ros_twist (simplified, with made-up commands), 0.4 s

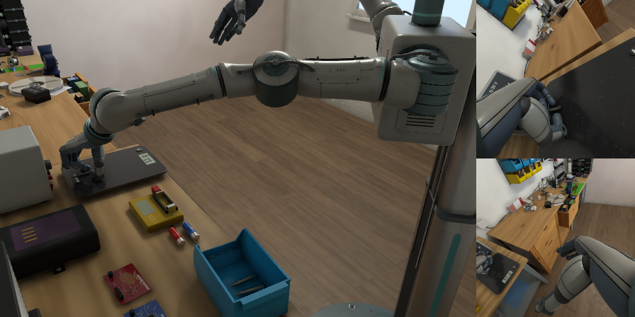R 534 -82 1162, 19 66 -73, 76 -57 -32, 93, tips 15 -10 122, 21 103 119, 4 105 123, -13 105 119, -28 101 98. L 788 288 896, 7 12 -99, -94 33 -3, 4, tips 17 -31 104, 18 -65 105, 6 -36 87, -8 -31 78, -18 -32 70. Camera 268 1044 1407, 18 -86 -48, -98 -20 0

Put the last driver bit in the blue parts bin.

right_twist: {linear: {x: 0.000, y: 0.000, z: 0.000}, angular: {x: 0.00, y: 0.00, z: 0.00}}
right_gripper: {position: 0.093}
right_thumb: {thumb_x: 0.000, thumb_y: 0.000, thumb_z: 0.000}
right_index: {index_x: 0.000, index_y: 0.000, index_z: 0.000}
right_middle: {middle_x: 0.000, middle_y: 0.000, middle_z: 0.000}
right_ring: {ring_x: 0.000, ring_y: 0.000, ring_z: 0.000}
right_little: {little_x: 0.000, little_y: 0.000, little_z: 0.000}
left_twist: {linear: {x: 0.002, y: 0.001, z: -0.009}, angular: {x: 0.00, y: 0.00, z: 0.00}}
left_gripper: {position: 0.004}
left_thumb: {thumb_x: 0.000, thumb_y: 0.000, thumb_z: 0.000}
left_index: {index_x: 0.000, index_y: 0.000, index_z: 0.000}
left_middle: {middle_x: 0.000, middle_y: 0.000, middle_z: 0.000}
left_ring: {ring_x: 0.000, ring_y: 0.000, ring_z: 0.000}
left_little: {little_x: 0.000, little_y: 0.000, little_z: 0.000}
